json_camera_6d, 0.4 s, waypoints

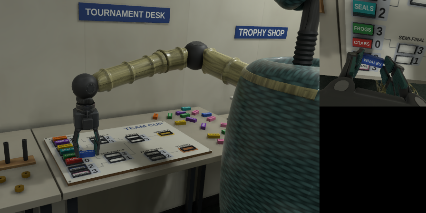R -260 153 1097, -5 95 29, 94 -6 34, 55. Base. Camera 545, 5 -95 -29
{"arm": {"position": [-0.260, 0.153, 1.097], "rotation": [-0.347, -0.291, 0.892, 0.937, -0.061, 0.345], "gripper": 0.055}, "base": [0.000, 0.000, 0.000]}

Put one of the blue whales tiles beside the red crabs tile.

{"arm": {"position": [-0.287, 0.170, 1.074], "rotation": [-0.503, -0.278, 0.818, 0.862, -0.101, 0.496], "gripper": 0.044}, "base": [0.000, 0.000, 0.001]}
